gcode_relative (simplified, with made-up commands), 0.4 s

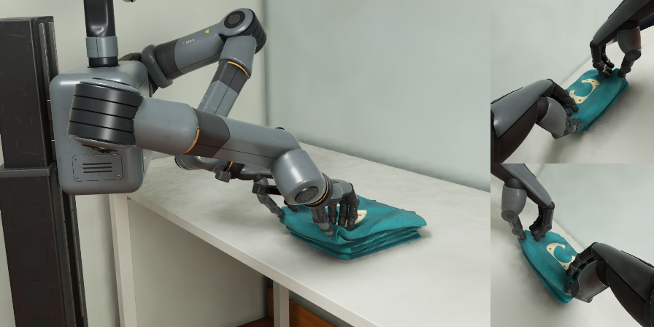R 500 -207 70, 22 31 -92, 54 75 38, 14, tips 17 32 123, 25 62 124, 6 62 124, -14 62 121. L 421 -92 72, 37 8 -92, -90 -22 -38, 14, tips 17 -32 123, 25 -62 124, 6 -62 124, -14 -62 121. Base. Camera 282 -1392 507, 4 97 -25, 100 -5 -3

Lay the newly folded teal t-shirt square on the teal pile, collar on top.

T1 G91 G1 X-2.5 Y-2.8 Z1.6 A-1.6 B0.9 C0.0 S26.0
T1 M100 (thumb) 0.4 -4.8 0.4
T1 M100 (index) 0.5 5.7 0.3
T1 M100 (middle) 0.0 5.6 0.7
T1 M100 (ring) -0.7 6.5 -0.1
T2 G91 G1 X-3.7 Y-1.8 Z1.8 A-0.6 B1.5 C0.0 S25.4
T2 M100 (thumb) 0.8 2.6 -0.1
T2 M100 (index) 0.6 -5.6 0.2
T2 M100 (middle) 0.0 -5.4 0.2
T2 M100 (ring) -0.7 -6.0 -0.2
